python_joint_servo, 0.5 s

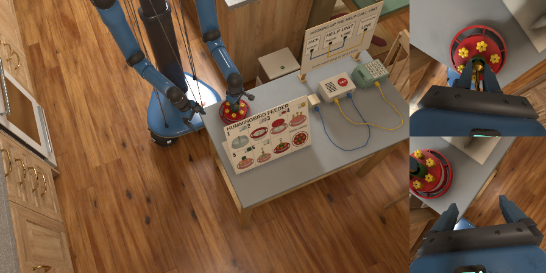R joints -21 7 94 12 -75 155, 526 3 104, 33 34 -88, 72 -69 0, 94. L joints 0 11 91 0 -102 -148, 503 214 91, 1 0 -100, 53 -85 0, 27. Torso joints 771. Base. Camera 1340 -151 1690, -41 9 -91, 35 93 -7
right.servo_j([-0.367, 0.121, 1.636, 0.207, -1.313, 2.698])
right.gripper.move(0.094)
left.servo_j([-0.006, 0.185, 1.592, -0.004, -1.772, -2.581])
left.gripper.move(0.027)
torso.move(0.771)
base.move(0.000, 0.000, 0.000)

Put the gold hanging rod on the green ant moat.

left.servo_j([-0.006, 0.184, 1.589, -0.004, -1.772, -2.932])
left.gripper.move(0.042)
